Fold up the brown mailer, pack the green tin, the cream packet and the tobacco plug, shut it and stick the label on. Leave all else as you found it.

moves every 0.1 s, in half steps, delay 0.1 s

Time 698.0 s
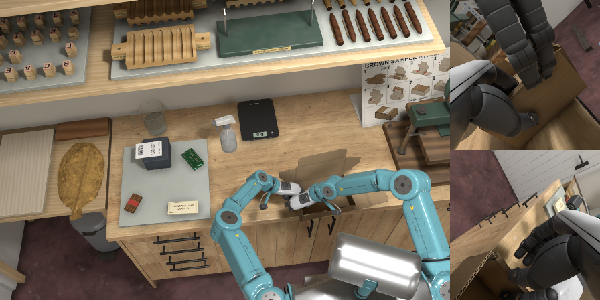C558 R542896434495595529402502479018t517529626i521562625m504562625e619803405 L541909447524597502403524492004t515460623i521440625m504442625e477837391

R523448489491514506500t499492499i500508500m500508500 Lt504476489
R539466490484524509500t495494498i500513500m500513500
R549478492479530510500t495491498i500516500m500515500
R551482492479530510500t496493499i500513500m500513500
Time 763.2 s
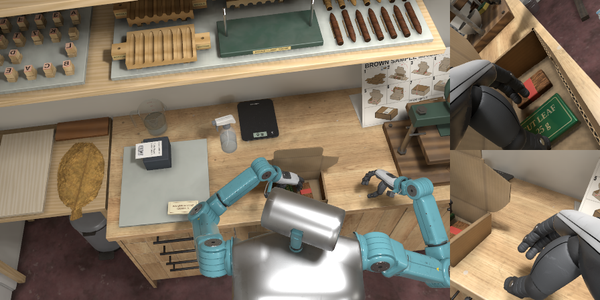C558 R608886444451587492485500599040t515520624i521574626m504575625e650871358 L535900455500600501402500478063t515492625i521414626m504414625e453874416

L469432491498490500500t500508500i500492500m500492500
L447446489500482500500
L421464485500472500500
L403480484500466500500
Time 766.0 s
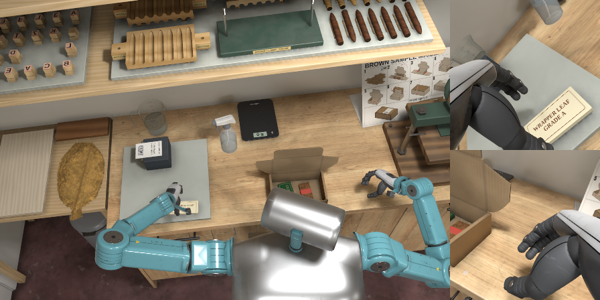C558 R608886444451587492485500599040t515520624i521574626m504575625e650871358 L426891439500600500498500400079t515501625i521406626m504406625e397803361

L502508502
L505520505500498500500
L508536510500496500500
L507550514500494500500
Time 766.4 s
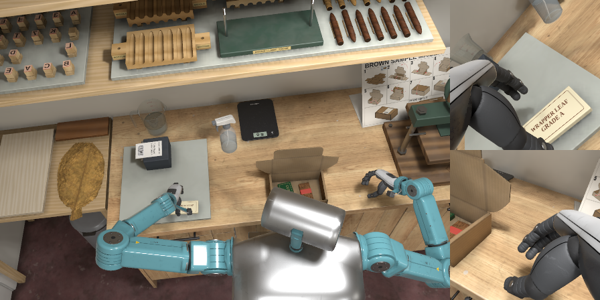C558 R608886444451587492485500599040t515520624i521574626m504575625e650871358 L427897441500600500500500400079t515501625i521406626m504406625e395809362

L507556514
L506552509500496500500
L503544505
L502536500
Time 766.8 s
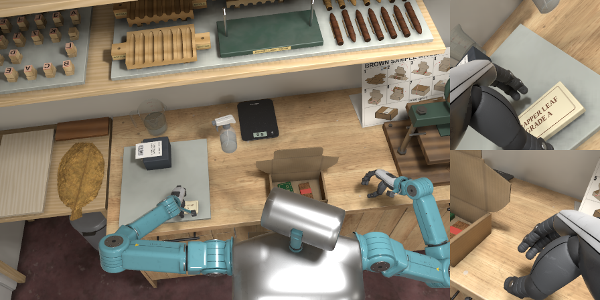C558 R608886444451587492485500599040t515520624i521574626m504575625e650871358 L428906443500600500502500400079t515501625i521406626m504406625e394822364

L500526498
L500516500
L500508500
L500502500
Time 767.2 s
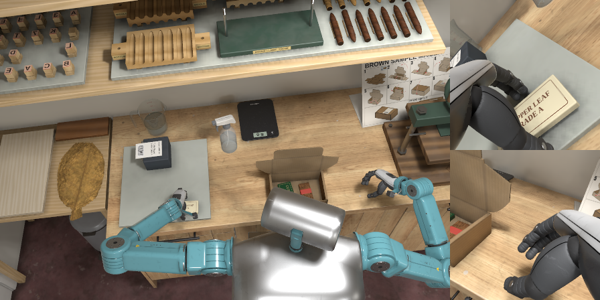C558 R608886444451587492485500599040t515520624i521574626m504575625e650871358 L428910442500600500502500400079t515501625i521406626m504406625e394826365

hold
Lt500499500i500502500m500503500
Lt500496500i500504500m500505500
Li500504500m500505500
Lt500497500i500504500m500505500
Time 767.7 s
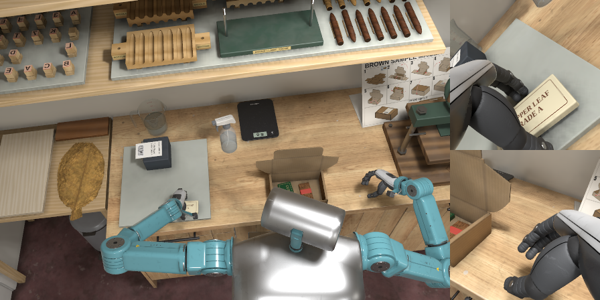C558 R608886444451587492485500599040t515520624i521574626m504575625e650871358 L428910442500600500502500400071t515497625i521410626m504411625e394825365

Lt500497500i500504500m500505500
Lt500497500i500504500m500505500
Lt500497500i500504500m500505500
Lt500497500i500504500m500505500
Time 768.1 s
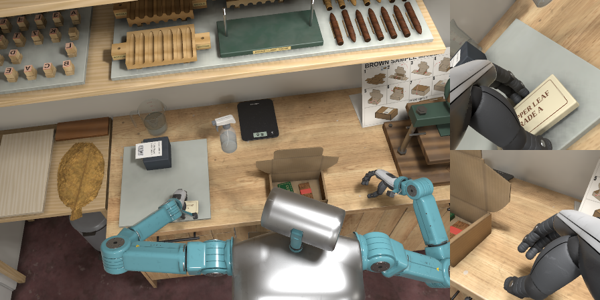C558 R608886444451587492485500599040t515520624i521574626m504575625e650871358 L428910442500600500502500400064t515494625i521415626m504417625e394825365

Lt500497500i500504500m500505500
Lt500497500i500504500m500505500
Lt500496500i500505500m500505500
Li500505500m500505500
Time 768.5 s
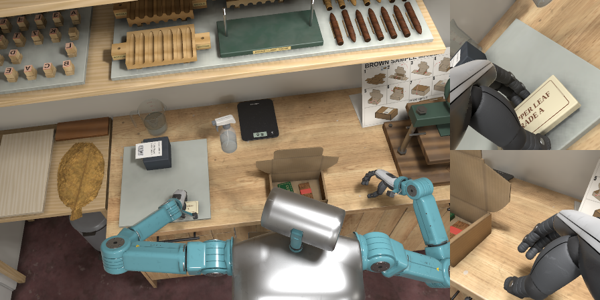C558 R608886444451587492485500599040t515520624i521574626m504575625e650871358 L428910442500600500502500400054t515491625i521421626m504423625e394825365

Lt500501500i500505500m500501500
Li501505500m500499500
Li501502500m500499500
Lt500495500m500502500
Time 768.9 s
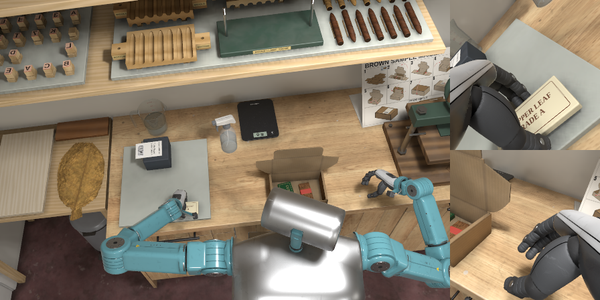C558 R608886444451587492485500599040t515520624i521574626m504575625e650871358 L428910442500600500502500400054t515493625i522424626m504423625e394825365

Lt501490499i499503499m500504499
Lt501487499i499506499m500505499
Lt501489499
Lt500489499i500508499m500506499
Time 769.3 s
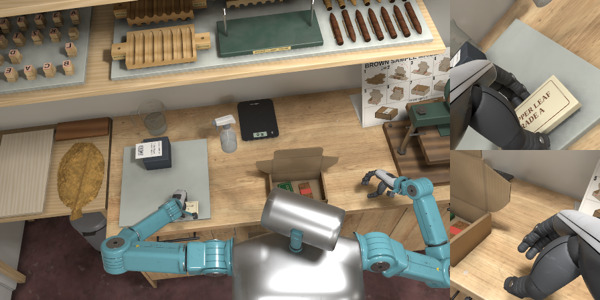C558 R608886444451587492485500599040t515520624i521574626m504575625e650871358 L428910442500600500502500400050t515490624i521425625m504425625e394825365

hold
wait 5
L500488500
L500474500
L502452500
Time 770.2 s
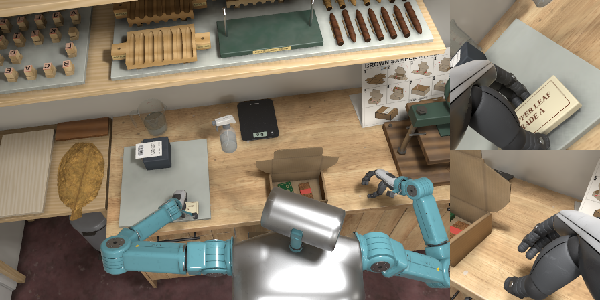C558 R608886444451587492485500599040t515520624i521574626m504575625e650871358 L428908442500600500502500400050t515490624i521425625m504425625e394823364

L506436501
L530430502
L560438507
L588458509
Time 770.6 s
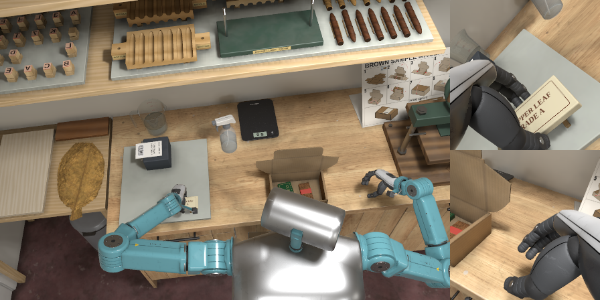C558 R608886444451587492485500599040t515520624i521574626m504575625e650871358 L432895443500600500502500400050t515490624i521425625m504425625e394818364

L602476509
L606484510
L608484511500498500500
L612484512
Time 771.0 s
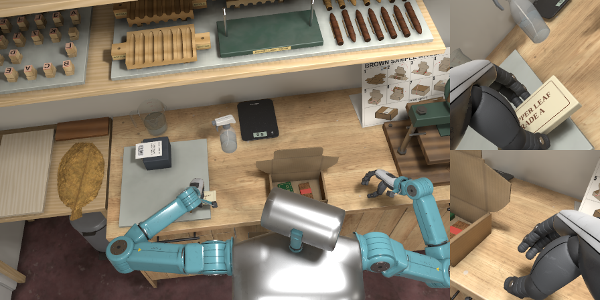C558 R608886444451587492485500599040t515520624i521574626m504575625e650871358 L453890445501600500502500400050t515490624i521425625m504425625e399851375

L614484512
L612482512
L611484509
L611488509
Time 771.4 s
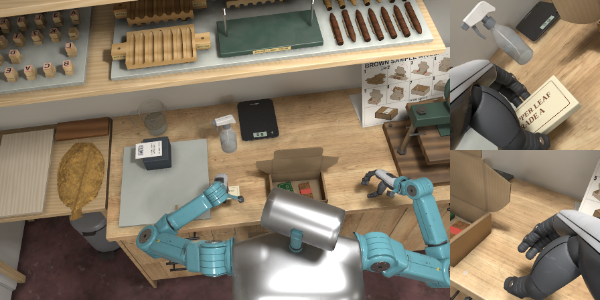C558 R608886444451587492485500599040t515520624i521574626m504575625e650871358 L477886447500600500503500400050t515490624i521425625m504425625e419869397

L612494510
L612500510e607516572
L612504510e596496567
L612506510e586476565
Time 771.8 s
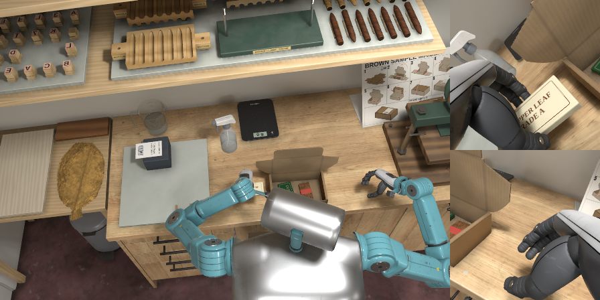C558 R608886444451587492485500599040t515520624i521574626m504575625e650871358 L501885449500600500503500400050t515490624i521425625m504425625e441872413

L611506509e586470557
L611506509500498498500e591474544
L611506507e589466541
L609506507e583452542
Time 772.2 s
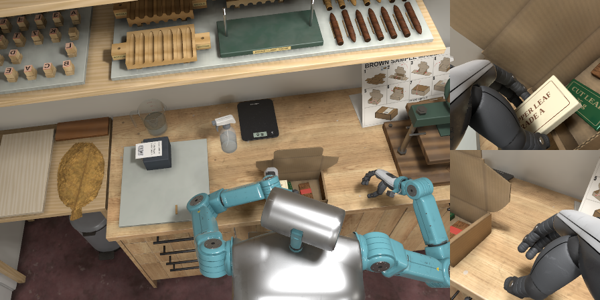C558 R608886444451587492485500599040t515520624i521574626m504575625e650871358 L524887451500600500504500400050t515490624i521425625m504425625e460866424

L598506509e574444538
L574504508e556450526
L546504504e536462516
L522502501e515480507
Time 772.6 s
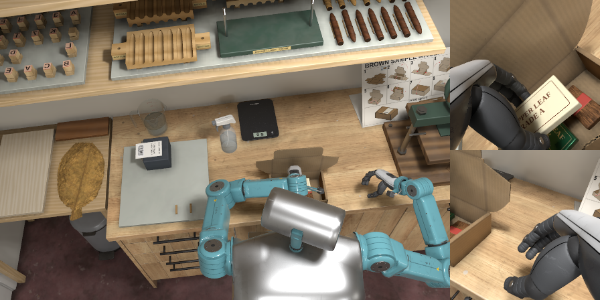C558 R609886444451587492485500599040t515520624i521574626m504575625e650871358 L543888452500600500504500400050t515490624i521425625m504425625e473856430

hold
hold
hold
hold
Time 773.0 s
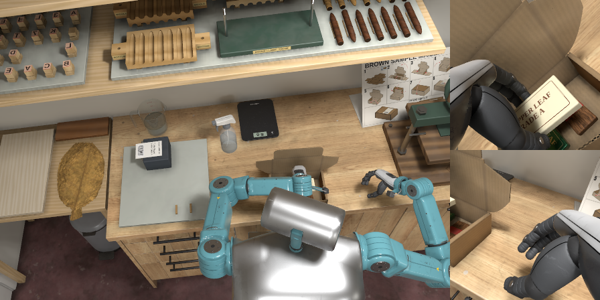C558 R608886444451587492485500599040t515520624i521574626m504575625e650871358 L545888453500600500504500400050t515490624i521425625m504425625e473855430

L500512502e497492503
L499526504e495488505
L499546504e494502499
L501562504500498500500
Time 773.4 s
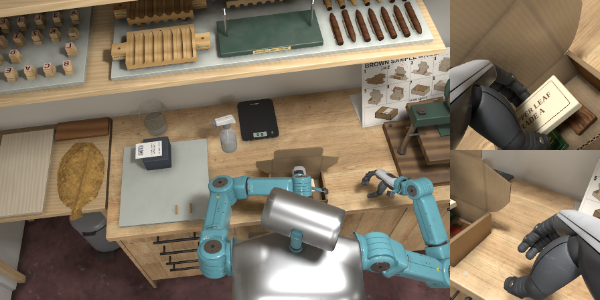C558 R608886444451587492485500599040t515520624i521574626m504575625e650871358 L545892453500600500504500400050t515490624i521425625m504425625e472854430

L501570504
L499568504500500500500
L499554504
L500538502
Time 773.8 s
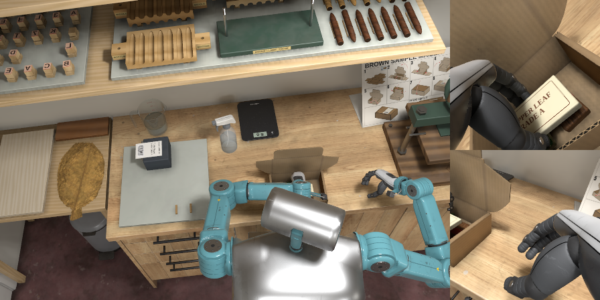C558 R608886444451587492485500599040t515520624i521574626m504575625e650871358 L545907454500600500505500400050t515490624i521425625m504425625e472860427

L500524500
L500514500
hold
hold
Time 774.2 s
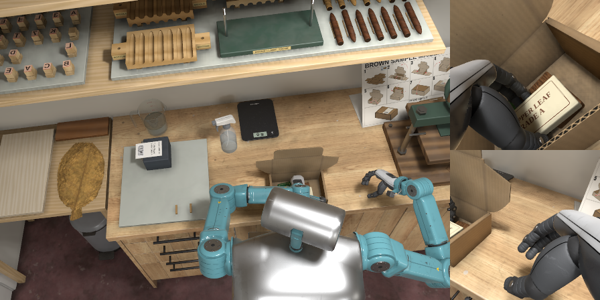C558 R608886444451587492485500599040t515520624i521574626m504575625e650871358 L545911454500600500505500400050t515490624i521425625m504425625e472862426

hold
R498498512499500504500 L500502500t500494500i500504500m501502500
R492496527498502510500 Lt500501500i500501500m500501500
R485494552498504518500 Li500499500m500499500
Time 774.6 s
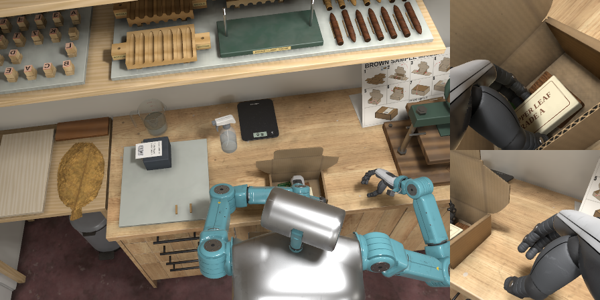C558 R608885447448585492485500599040t515520624i521574626m504575625e650871361 L545911454500600500505500400051t515491624i521425626m504425625e472862426

R478492575499506524500 L500500500t500501500i500498500m500498500
R475492589498506528500 L500492500t500501500i500497500m500497500
R472490594497506532500 L500478498t500502500i500497500m500496500e498486508
R471490596497508534500 L500458498t500503500i500492500m500492500e499476512
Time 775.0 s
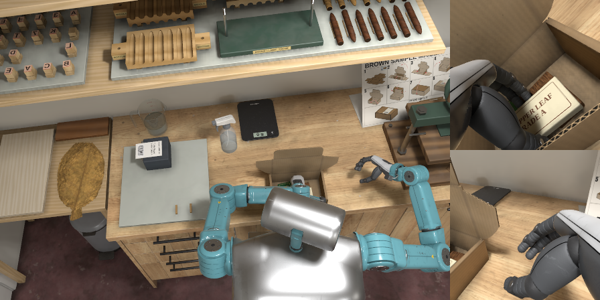C558 R602883464432573492489500599040t515520624i521574626m504575625e646873376 L545909454500600500505500400056t515493624i521422626m504422625e472861427

R469490596497508532500 L499440496t500501500
R470492592498508530500 L499428496t500498500
R472492584498506528500 L499422494t500495500i500503500m500504500
R480494563499506522500 L502416492503500497500t500490500i500510500e500450520
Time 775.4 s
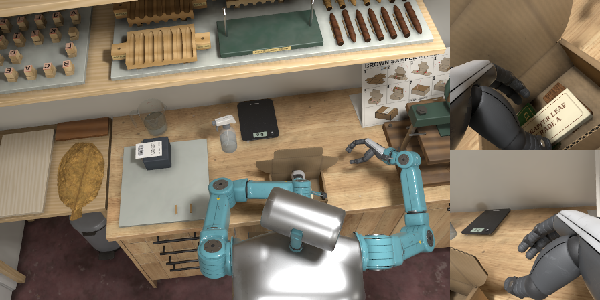C558 R596880483417555494493500600040t515520624i521574626m504575625e636876393 L544894453500600500505500400061t515493624i521416626m504416625e472855430

R487498540499504514500 L500410492506502491500t500488500m500505500e488422528
R494500517 L498402489509502486500t500495500i500505500m500505500e480404528
R497500505 L497398487510502482500t500496500i500502500m500505500e475398521
L499398487510502480500t500499500i500502500m500501500e475392513
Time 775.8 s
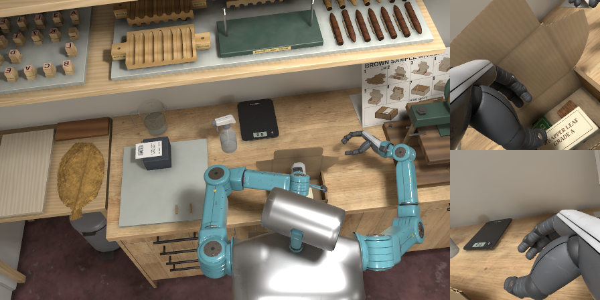C558 R594880489413550495495501600040t515520624i521574626m504575625e633876397 L545874451510599507504506400044t515483624i521425626m504424625e469837435

L503398495512502480500i500499500m501500500e478404506
L515402507512502480500m500499500e487436501
L526408522512502480500e496458499
L533416538513502478500e502472498
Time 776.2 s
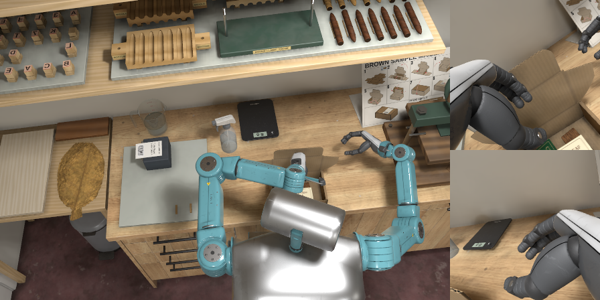C558 R594880489414550495495500600040t515520624i521574626m504575625e633876397 L549851453527595516504516401044t515482624i521424626m504423625e466821436

L535426548510502480500e502478498
L527454567499502485500
L516484579487500493500
L508506569484500497500
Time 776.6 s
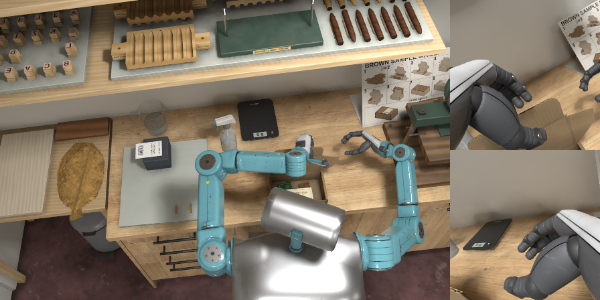C558 R594880489414550496495500600040t515520624i521574626m504575625e633876397 L554843465535593515505514401044t515482624i521424626m504423625e467819436

L503510546488500498500
L500508520
hold
hold
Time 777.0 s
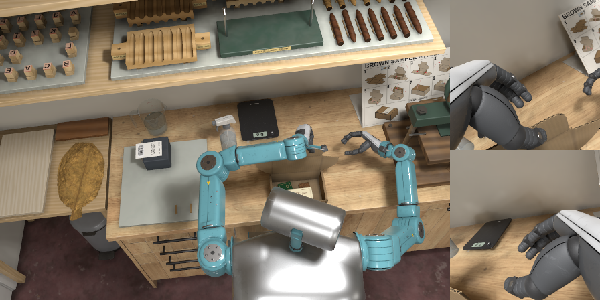C558 R594880489414550495495500600040t515520624i521574626m504575625e633876397 L554844471536593510505509400044t515482624i521424626m504423625e467820436

L500500500
hold
L502504500
R498500500 L504510499498500500500
R494500499 L510520500496502499500
R488500498500502500500 L514532501494502501500
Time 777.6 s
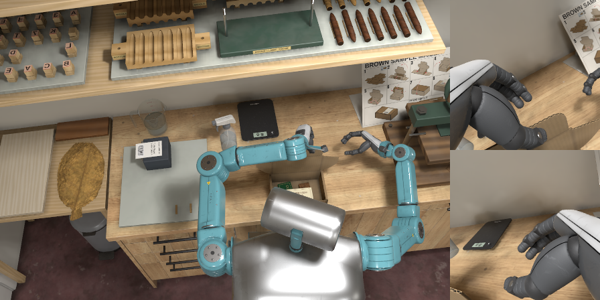C558 R594880489414550496495500600040t515520624i521574626m504575625e633876397 L555845471536593509505508400044t515482624i521424626m504423625e468822436

R484500497 L518542502496502501500t500495500i500506500m500505500
R480500496 L518546502e512518501
R477500495 L518548502i500506500m500505500
R475500495 L518546504t500496500i500506500m500505500
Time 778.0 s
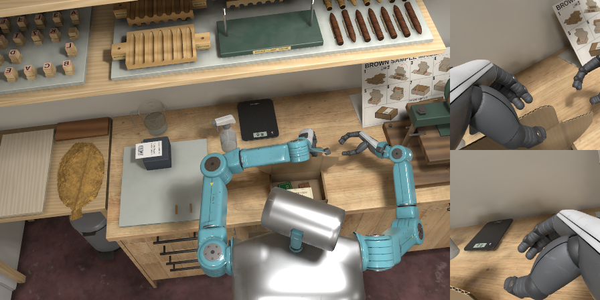C558 R590880488414550496496500600040t515520624i521574626m504575625e632877396 L559854472535593506503506400035t515478624i521429626m504428625e471826436

R474500497 L514538503t500496500i500506500m500505500
R476500499502502500500 L510526502t500496500i500506500m500505500
R476500499 L506512501t500496500i500506500m500505500
R476500497500500500500 Lt500496500i500506500m500505500
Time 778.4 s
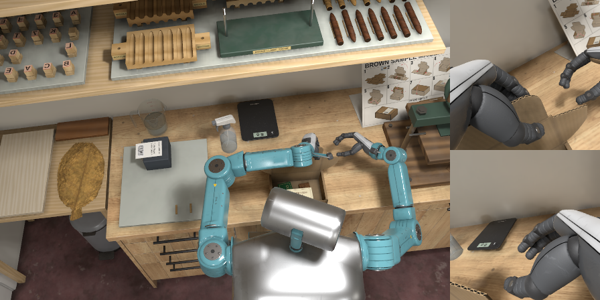C558 R585880487413550497497500600040t515520624i521574626m504575625e631879396 L561861472535593506503506400024t515474624i521436626m504434625e473829436

R478500497 L500502498t500495500i500507500m500505500
R482500498 Lt500495500i500507500m500505500
R486500499 Lt500495500i500507500m500505500
R492500500 Lt500495500i500507499m500505500
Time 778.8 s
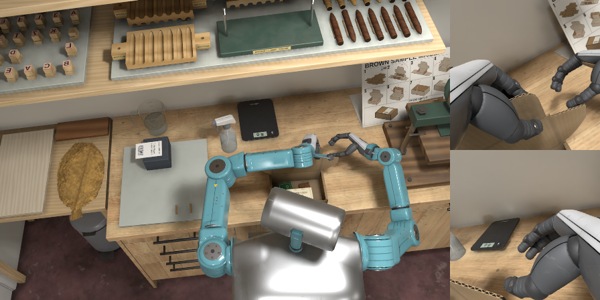C558 R580880487413550497496500600040t515520624i521574626m504575625e630880396 L562862472535593506503506400012t516469624i521444626m504440625e473829436

R496500499 Lt500495500m500505500
R498500500 Lt499495500m500505500
Li500501500m500506500
Lt500494498i499504498m500501499
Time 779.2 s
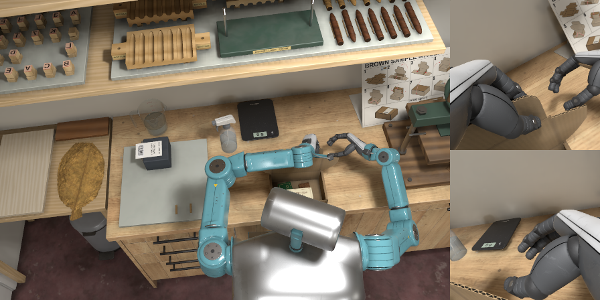C558 R579880487413550497497500600040t515520624i521574626m504575625e629880396 L562862472535593506503506400002t515464625i521449626m504446626e473829436

Lt502485494i498512495m500503497
Lt503475489i498518491m501506495
Lt503474488i498520490m501507496
hold
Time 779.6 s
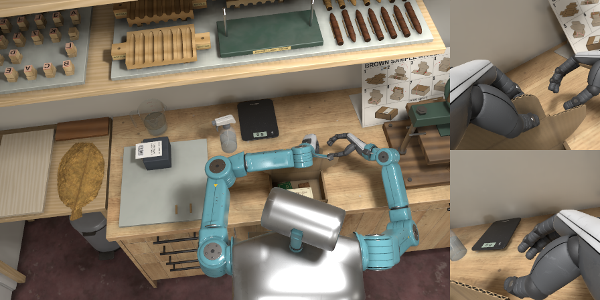C558 R579880487413550497497500600040t515520624i521574626m504575625e629880396 L562862472535593506503506400000t516461624i522449625m505448624e473829436

Li498520490
hold
L500500502
L499504504
R500500498 L498508508
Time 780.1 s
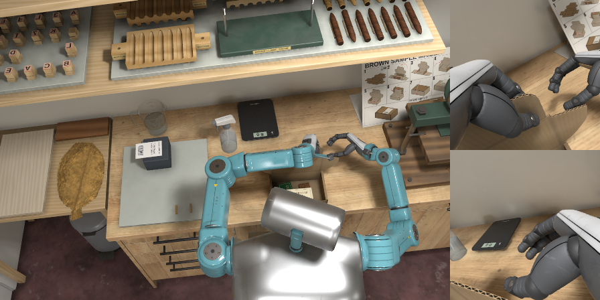C558 R579880487413550497497500600040t515520624i521574626m504575625e629880396 L562862472536593507503506400000t516461624i521449625m505448624e473830436

R502500488 L498512508
R507500479 L500514510
R508500471 L499514506
R505500468
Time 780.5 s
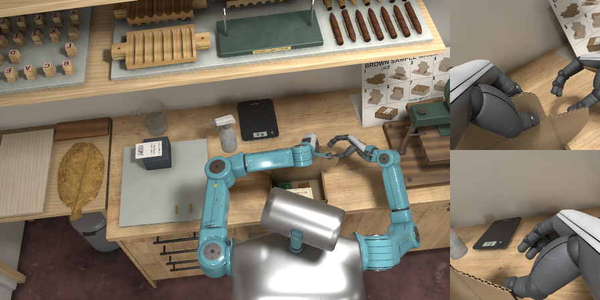C558 R580880484414550497497500600040t515520624i521574626m504575625e631881392 L562862474536593507504506400000t516461624i521449625m505449623e473830436

R497502465
R492500461t500498500 L500514502
R486500460
R477500462
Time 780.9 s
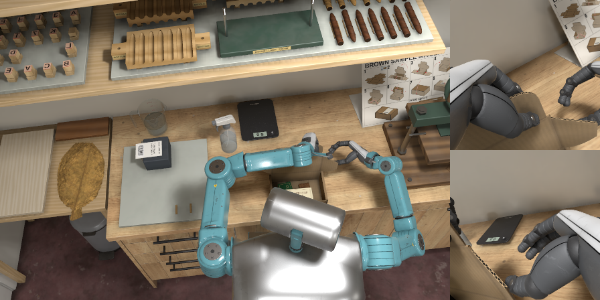C558 R579880476414550497497500600037t515522624i521574626m504575625e633882385 L562862474536593507503506400000t516461624i521449625m505449623e473830436

R467502471t500495501
R462502478t500499501i500497500m500497500e486516489
R461500490t500502501i500495500m500495500
R464500498t501504500i500495500m500495500
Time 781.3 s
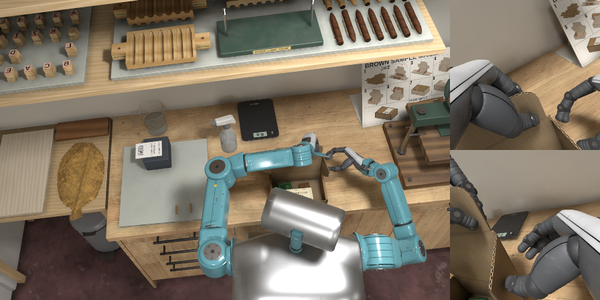C558 R573880470414550497497500600036t514522624i521573626m504573625e631885382 L562862474536593507503506400000t516461623i521449625m505449623e473830436

R469500504t501505500i500494500m500495500
R472502506t501506500i500499500m500495500
R476502507m500499500
R478500506t501506500m500501500
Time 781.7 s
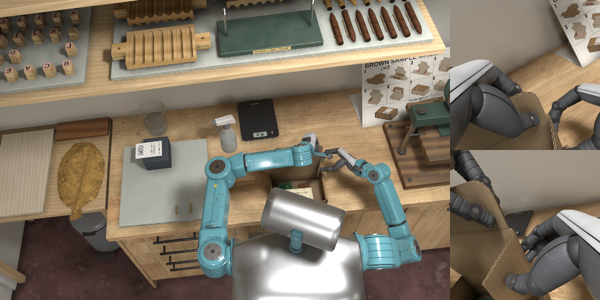C558 R567880470414550497496500600028t515525625i521569626m504568626e629886384 L562862474536593507504506400000t516461623i521449625m505449623e473830436

R484500507t501505499i500496499m500498499
R487500505t501507498i500494499m500496499 Li498521490m500505498
R489502506i500494499
R491500506
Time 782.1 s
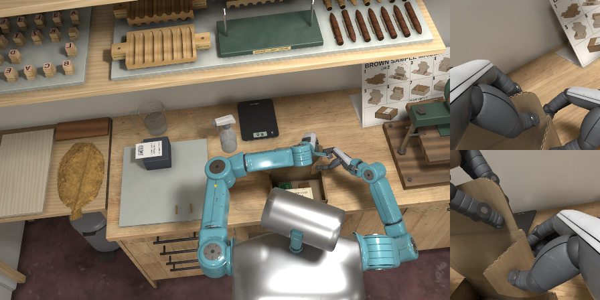C558 R563880471413550497496500600019t514531624i521565625m504565625e627887386 L562862474536593507504506400000t516461623i521449626m505448624e473830436

R492500507
R492500507m500499500
Rt502503500i500499500
R497502505i500499500m500499500
